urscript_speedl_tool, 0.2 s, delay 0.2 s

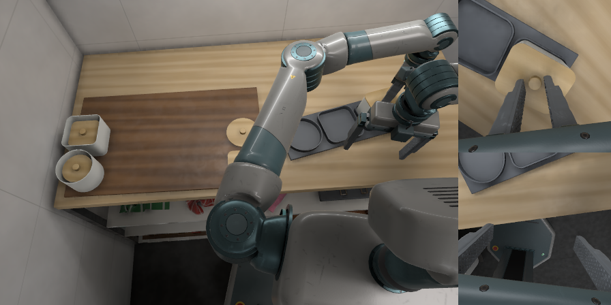R 354 698 340, 0 100 0, 98 0 -22, 128. L 489 797 575, 0 100 0, 60 0 80, 30. Base. Camera 922, -3 90 43, 100 4 0

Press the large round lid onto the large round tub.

speedl(in_tool([0.000, 0.000, 0.000, 0.00, 0.00, 0.00]), a=5) # right
rq_move(0) # right
speedl(in_tool([-0.002, 0.001, -0.010, 0.00, 0.00, 0.00]), a=5) # left
rq_move(194) # left
set_base([0.000, 0.000, 0.00])
